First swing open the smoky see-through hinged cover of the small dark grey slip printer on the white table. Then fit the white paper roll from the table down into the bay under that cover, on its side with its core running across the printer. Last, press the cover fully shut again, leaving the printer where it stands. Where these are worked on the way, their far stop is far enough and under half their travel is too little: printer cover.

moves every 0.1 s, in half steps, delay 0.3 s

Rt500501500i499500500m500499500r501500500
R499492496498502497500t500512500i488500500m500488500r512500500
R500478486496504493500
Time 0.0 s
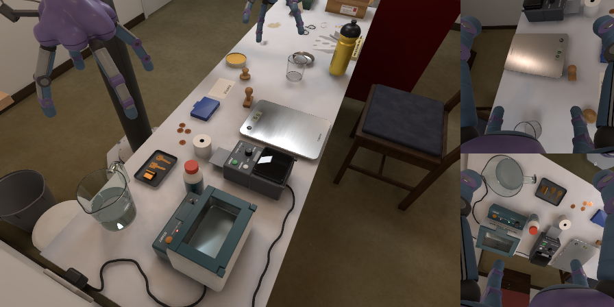C550 R436584372500600500572500570196t500390679i609500679m500609679r391500679 L540608489503561421408470474195t500610679i610500679m500390679r390500679

R504460473496508486500t500511500i489500500m500489500r511500500
R514442462495512477500t500506499i490500499m500490499r510500499
R525436457498514468500t500505500i489500500m500489500r511500500
R533440459503516465500t500505500i489500500m500489500r511500500
R540448462508514464500t500506500i488500500m500488500r512500500
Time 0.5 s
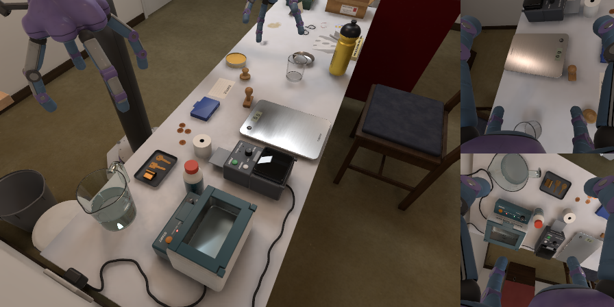C550 R437578368507600497575497567174t500403679i597500679m500596679r404500679 L540608489503561421408470474195t500610679i610500679m500390679r390500679

R542452463510512465500t500508500i489500500m500489500r511500500
R542454463513512465500t500508500i489500500m500489500r511500500
R542456463515512464500t500509500i488500500m500488500r512500500
R541456461515510464500t500509500i488500500m500488500r512500500
R542458458516510463500t500509500i488500500m500488500r512500500
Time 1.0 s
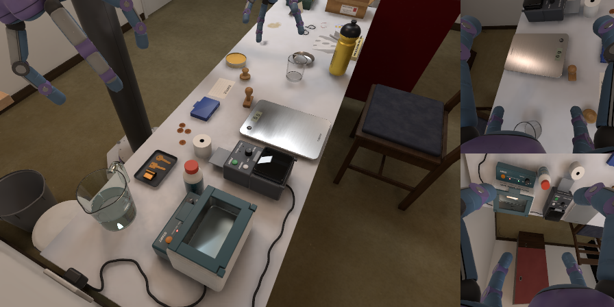C550 R447563358537593499577469556147t500413679i579500679m500579679r421500679 L540608489503561421408470474195t500610679i610500679m500390679r390500679

R539458458518510465500t500509500i488500500m500488500r512500500
R538458456517510465500t500509500i488500500m500488500r512500500
R538458452516510466500t500511500i490500500m500490500r510500500
R537458447516512466500t500512500i495500500m500495500r505500500
R543460448517512467500t500512500i496500500m500496500r504500500
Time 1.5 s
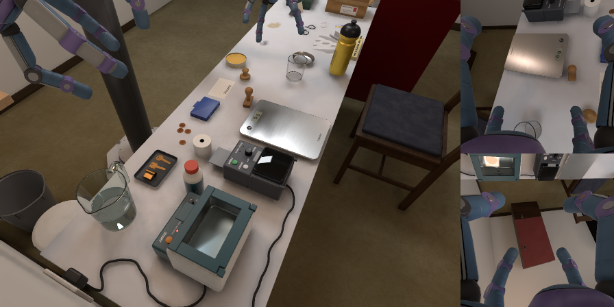C550 R458551348565576508567439542116t500427679i562500679m500562679r438500679 L540608489503561421408470474195t500610679i610500679m500390679r390500679

R549466451517512472500t500507500i499500500m500499500r501500500
R564486458516512477500t500507499i486500497m500486497r514500497
R582514468517512482500t500502499i497500499m500497499r503500499
R593540475520510482500t500510497i486500496m500486496r514500496
R597562480520508480500t500502500i506500501m500506501r494500501
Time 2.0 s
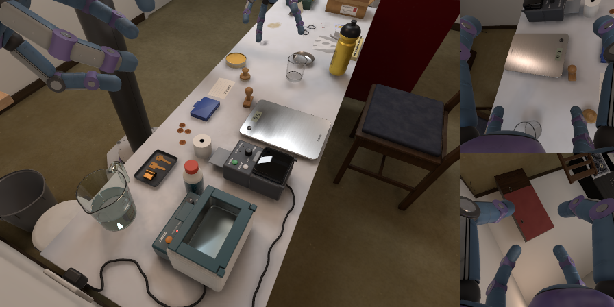C550 R469541335584554511550417524093t500442679i554500679m500554679r446500679 L540608489503561421408470474195t500610679i610500679m500390679r390500679

R587576484519510478500t500501501
R579586486520512475500
R573590488520514472500
R567594492520516472500
R557590499519518471500
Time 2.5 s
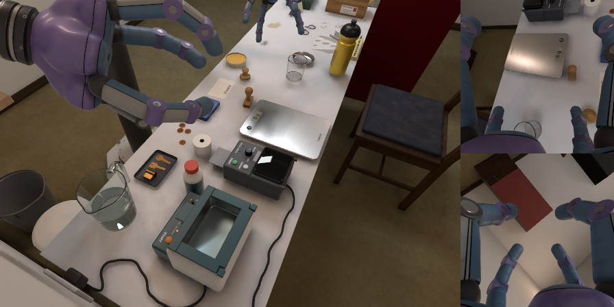C550 R493553330592536512536407505085t500447678i551500678m500551678r449500678 L540608489503562421408470474195t500610679i610500679m500390679r390500679

R547586505521518470500
R535580510521520470500
R527572516520520472500
R520566520521522474500
R515560523522524476500
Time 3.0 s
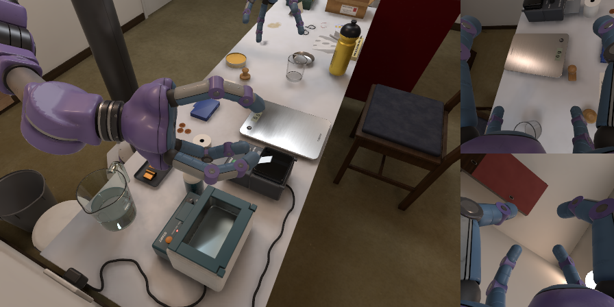C550 R509574329599509504510402484087t500447679i553500678m500553679r447500679 L540608489503561421408470474195t500610679i610500679m500390679r390500679

R512558526525524479500
R513556527528524484500
R514556529528526489500
R515554533529526490500
R516552535531524492500
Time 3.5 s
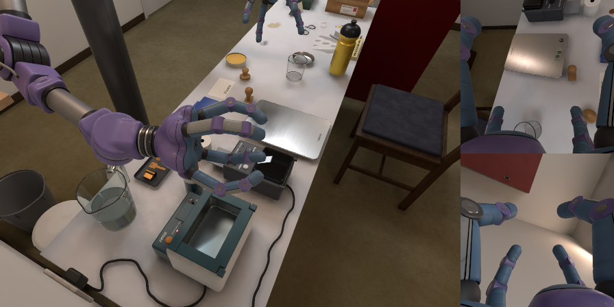C550 R514590334598490483484408465087t500447679i553500678m500553679r447500679 L540608489503561421408470474195t500610679i610500679m500390679r390500679

R516548535531524496500
R516544535531524496500
R516538535531524496500
R514538536532524498500
R512532537532522498500
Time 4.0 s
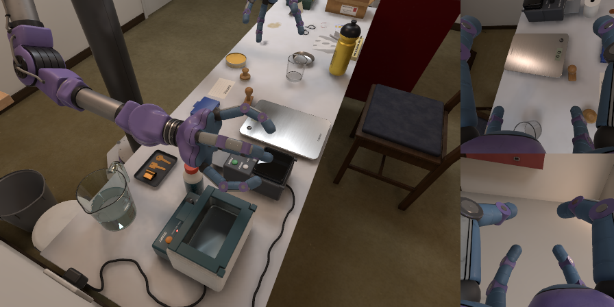C550 R517604342591491459468422446087t500447679i553500679m500553679r447500679 L540608489503561421408470474195t500610679i610500679m500390679r390500679

R510530537532522501500
R507528536532522501500
R505526537534522501500
R502524537534520501500
R501522538534518504500
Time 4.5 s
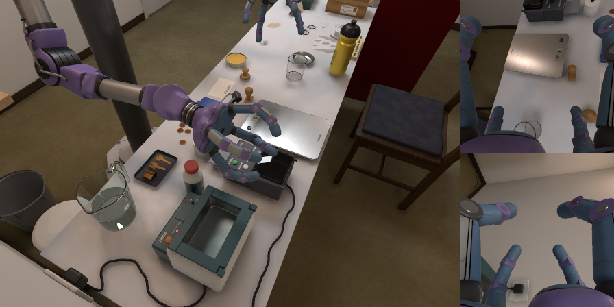C550 R520613351580505441455440434087t500447679i553500679m500553679r447500679 L540608489503561421408470474195t500610679i610500679m500390679r390500679

R499524539536516508500
R501526538537512509500
R502530537537506512500
R502530537538500514500
R504530538539496515500
